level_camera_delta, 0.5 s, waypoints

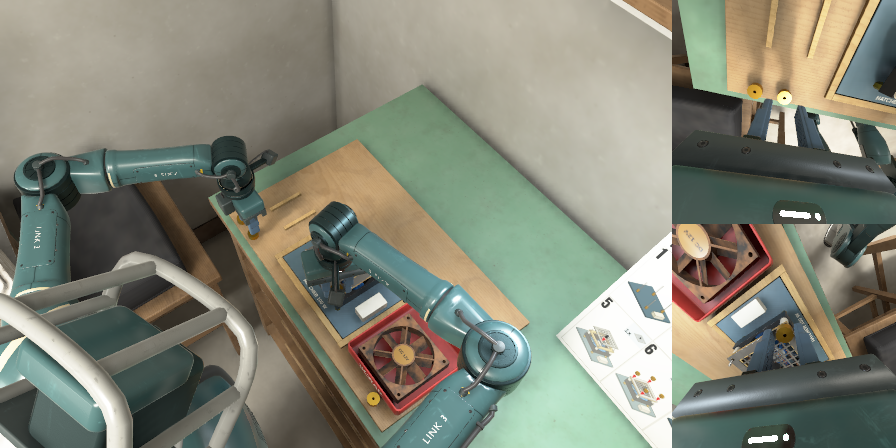R -25 944 466, 0 100 -1, -97 -1 -25, 29. L -209 979 639, 1 100 0, 56 0 -83, 32. Base. Camera 1854, -2 84 54, 100 3 0

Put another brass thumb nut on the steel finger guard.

R500500499500475500485 B500500500
